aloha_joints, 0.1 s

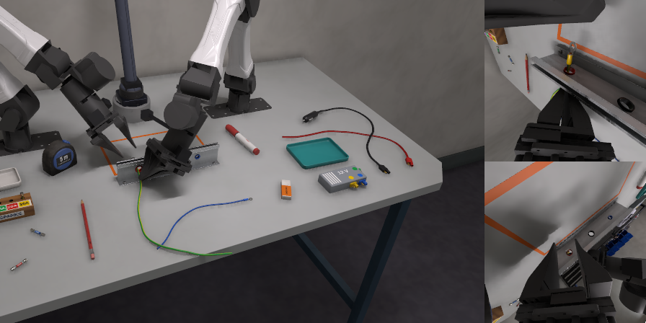R joints 56 -34 160 9 102 61, 205 -79 835, 55 45 -70, -1 84 54, 34. L joints 46 21 111 15 73 53, 305 -73 826, 15 -58 -80, 1 81 -58, 2. Camera 1165 -366 1533, -69 44 -58, 47 88 11
[0.801, 0.372, 1.934, 0.264, 1.271, 0.925, 0.03, 0.980, -0.589, 2.797, 0.157, 1.779, 1.062, 0.46]

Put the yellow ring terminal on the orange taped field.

[0.801, 0.372, 1.932, 0.279, 1.262, 0.923, 0.00, 0.980, -0.589, 2.797, 0.157, 1.779, 1.062, 0.46]
